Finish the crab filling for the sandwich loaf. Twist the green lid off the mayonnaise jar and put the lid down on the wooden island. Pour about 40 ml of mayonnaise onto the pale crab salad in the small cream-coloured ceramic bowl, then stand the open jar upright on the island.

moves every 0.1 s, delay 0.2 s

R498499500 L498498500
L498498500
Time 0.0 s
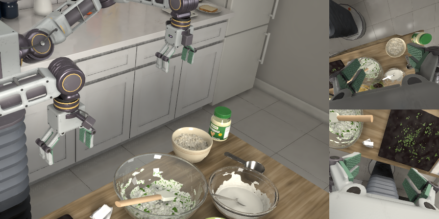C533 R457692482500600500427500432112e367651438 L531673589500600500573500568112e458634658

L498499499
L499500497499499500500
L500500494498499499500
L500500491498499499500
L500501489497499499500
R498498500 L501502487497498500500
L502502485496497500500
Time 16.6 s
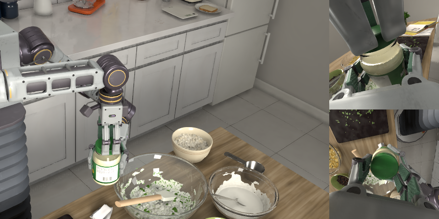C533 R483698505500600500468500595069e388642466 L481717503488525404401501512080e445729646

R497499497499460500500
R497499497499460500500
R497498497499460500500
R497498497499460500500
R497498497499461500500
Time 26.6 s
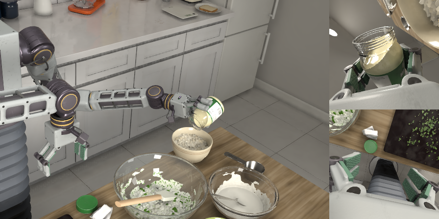C533 R451716498500600500427500432112e368649439 L568723596585492448525593526080e420745636

hold
hold
L497495499502500498500
L496493498504500496500
L496494498503500496500
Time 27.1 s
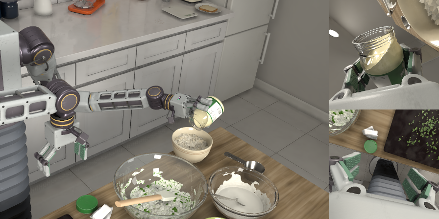C533 R451716498500600500427500432112e368649439 L568723596585491448526593526080e420746635

hold
hold
hold
hold
L497495499503500498500
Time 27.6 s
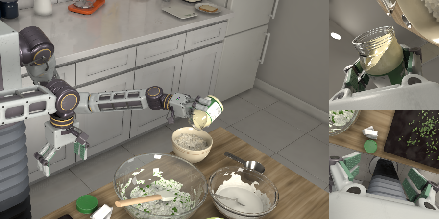C533 R451716497500600500427500432112e368649439 L568722596584490447530591530080e420746633

L496494498505500496500
L497494498503500496500
Le503501499
L498496500
hold
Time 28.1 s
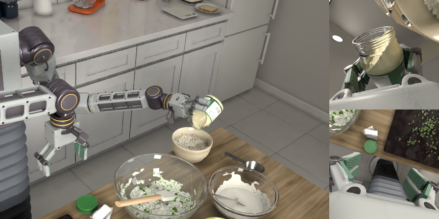C533 R451716498500600500427500432112e368649439 L567721595584489447533588534080e420747632

hold
hold
hold
L498496499502500498500
L497495499503500497500
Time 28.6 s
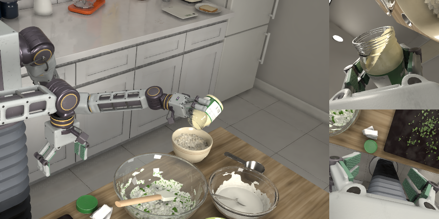C533 R451716498500600500427500432112e368649439 L567721595584489447533588534080e420747633

hold
hold
hold
hold
L498496499501500499500
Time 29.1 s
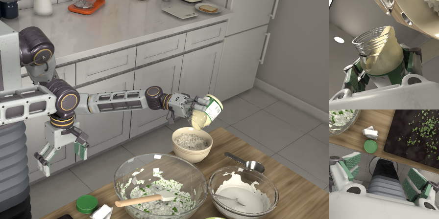C533 R451716498500600500427500432112e368649439 L567721595584488447535586536080e420747632

L497496499
L497496499501500499500
hold
L498496500500500499500
hold
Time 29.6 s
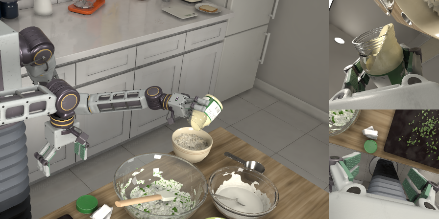C533 R451716498500600500427500432112e368649439 L566721595584488446536586537080e419747632

hold
hold
hold
hold
hold
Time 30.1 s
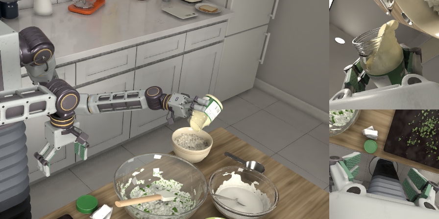C533 R451716498500600500427500432112e368649439 L566721595584488446536586537080e419747632

hold
hold
hold
hold
hold
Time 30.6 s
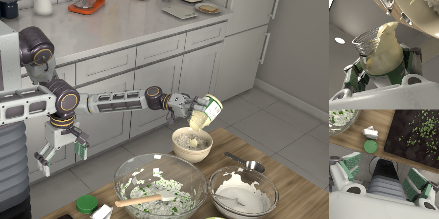C533 R451716498500600500427500432112e368649439 L566721595584488446536586537080e419747632

hold
hold
hold
hold
hold
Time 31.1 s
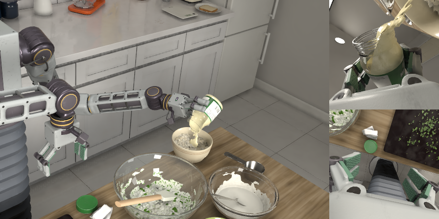C533 R451716498500600500427500432112e368649439 L566721595584488446536586537080e419747632

hold
hold
hold
hold
hold
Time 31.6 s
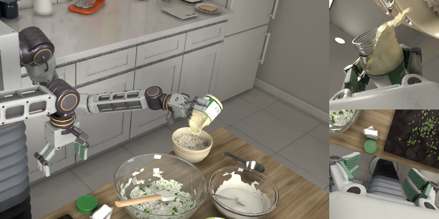C533 R451716498500600500427500432112e368649439 L566721595584488446536586537080e419747632

L498496500498501501500
L498496500486502509500
L499496500472504518500e503493513
L499496500465505522500e504485525
L498497500464506523500e504483527
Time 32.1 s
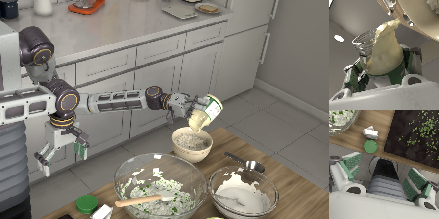C533 R451716498500600500427500432112e368649439 L566721595584488446531591528080e419747633

L498497501464506523500
L498496500465505523500
L498496499470504519500
L498496500477503514500
L498496500486502508500
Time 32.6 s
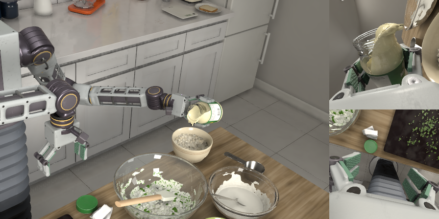C533 R451716498500600500427500432112e368649439 L567721595583488446488591461080e420739645

L498496500495501503500
hold
hold
hold
hold
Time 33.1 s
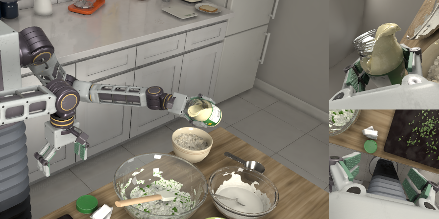C533 R451716498500600500427500432112e368649439 L567721595583488446474577441080e420738647

L502497502498500503500
L506498506496500506500
L511499510493501510500
L515500513491501513500
L517499514491500514500
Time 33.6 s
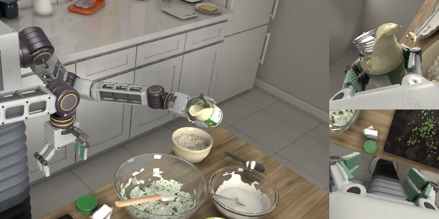C533 R451716497500600500427500432112e368649439 L568721596584490446470573439080e422735650

L518500515491500515500
L517500514491501515500
L517500514490501515500
L516500514490500515500
L516502515491500514500
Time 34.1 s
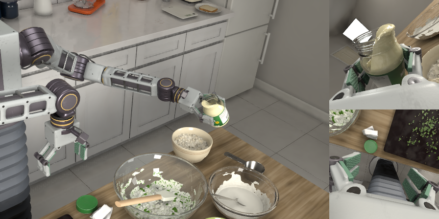C533 R451716498500600500427500432112e368649439 L578724603584504445451550429080e433718662

L515506514491501514500
L515511513490500515500e523490495
L514516512490500515500
L512522510491501514500
L508530508494500511500
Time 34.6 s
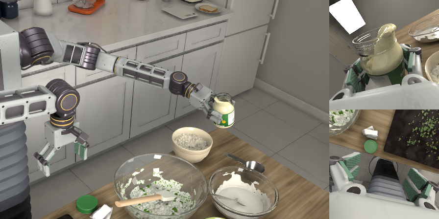C533 R451716498500600500427500432112e368649439 L588729611580517442440519423080e444707665

L504536505496500507500
L500532502e507523480
L497522500
L496514499
L497509499500500500531
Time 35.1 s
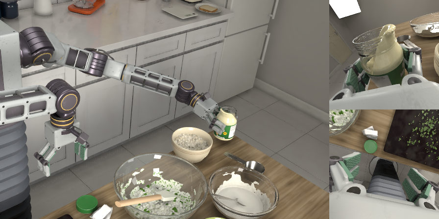C533 R451716498500600500427500432112e368649439 L594747614575524439437500422080e451713657

L498503500
hold
L497501501
L497500501
L494498504
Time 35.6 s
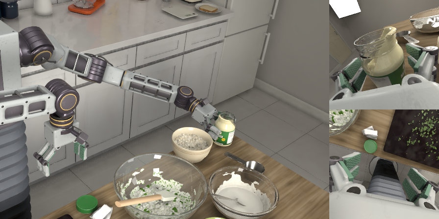C533 R451716497500600500427500432112e368649439 L593752614575524439437500422112e451716654

L489496508
L479494516
L470490522500500500500
L466483526
L466477526
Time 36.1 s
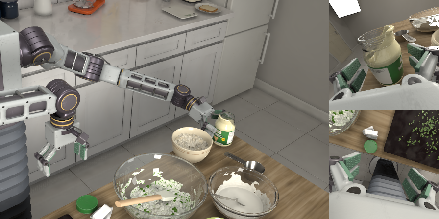C533 R451716498500600500427500432112e368649439 L589751618575524439437500422111e446716658

L470474523
L475473519e477496511
L483478513
L490486508
L495492504
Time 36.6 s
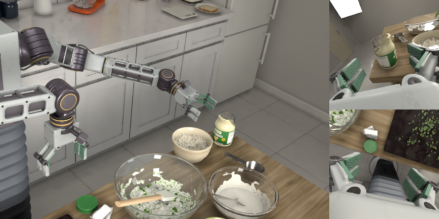C533 R451716498500600500427500432112e368649439 L572740631576524439437500422111e428712668

hold
L498498499
hold
hold
hold
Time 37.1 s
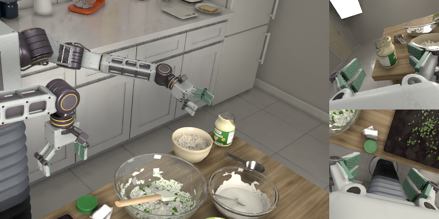C533 R451716498500600500427500432112e368649439 L570737633575524439437500422111e426712669

hold
hold
hold
hold
hold
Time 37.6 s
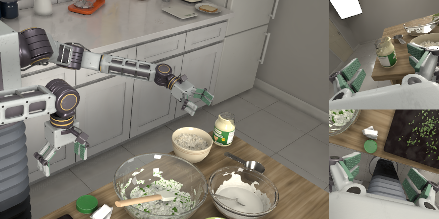C533 R451716498500600500427500432112e368649439 L570737633575524439437500422111e426712669

hold
hold
hold
hold
hold
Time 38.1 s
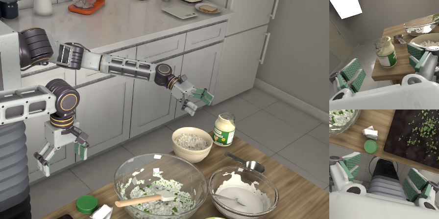C533 R451716498500600500427500432112e368649439 L570737633575524439437500422111e426712669

hold
hold
hold
hold
hold
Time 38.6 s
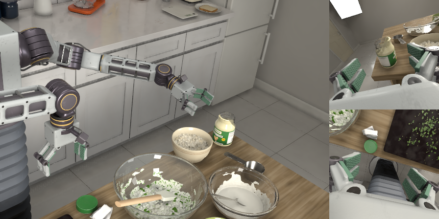C533 R451716498500600500427500432112e368649439 L570737633575524439437500422111e426712669

hold
hold
hold
hold
hold
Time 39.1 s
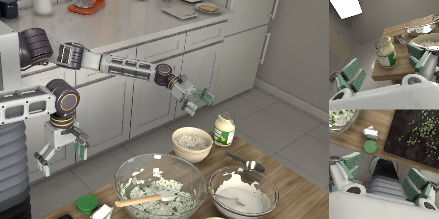C533 R451716498500600500427500432112e368649439 L570737633575524439437500422111e426712669

hold
hold
hold
hold
hold
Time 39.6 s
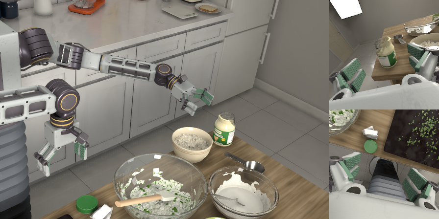C533 R451716498500600500427500432112e368649439 L570737633575524439437500422111e426712669

hold
hold
hold
hold
hold
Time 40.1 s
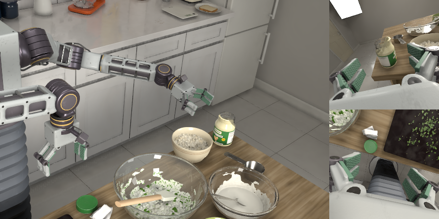C533 R451716498500600500427500432112e368649439 L570737633575524439437500422111e426712669

hold
hold
hold
hold
hold
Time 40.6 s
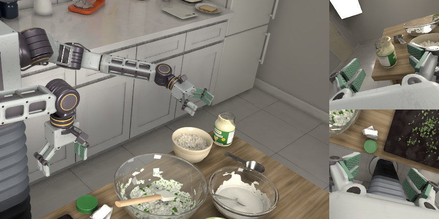C533 R451716498500600500427500432112e368649439 L570737633575524439437500422111e426712669

hold
hold
hold
hold
hold
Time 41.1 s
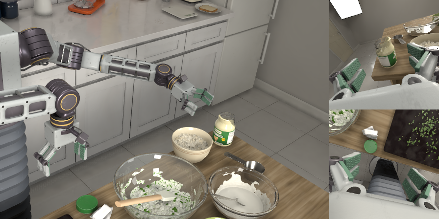C533 R451716498500600500427500432112e368649439 L570737633575524439437500422111e426712669

hold
hold
hold
hold
hold
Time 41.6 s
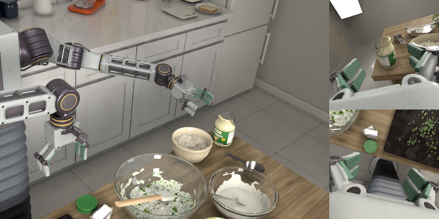C533 R451716498500600500427500432112e368649439 L570737633575524439437500422111e426712669

hold
hold
hold
hold
hold
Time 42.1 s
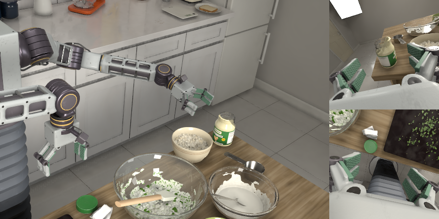C533 R451716498500600500427500432112e368649439 L570737633575524439437500422111e426712669

done
